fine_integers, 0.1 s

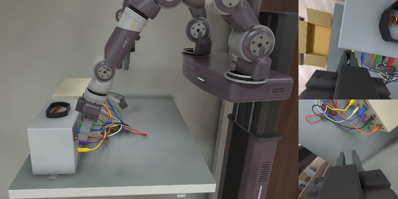R 361 -307 235, 3 3 -100, 72 -70 0, 25. L 556 120 124, 31 -5 -95, -16 -99 1, 12. Base. Camera 561 895 524, -25 -91 -34, -97 25 4
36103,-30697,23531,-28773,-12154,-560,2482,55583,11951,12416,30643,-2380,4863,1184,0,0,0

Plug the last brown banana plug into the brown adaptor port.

36160,-30704,23519,-28765,-12150,-553,2482,56443,11820,12538,30631,-2385,5036,0,-10,0,1
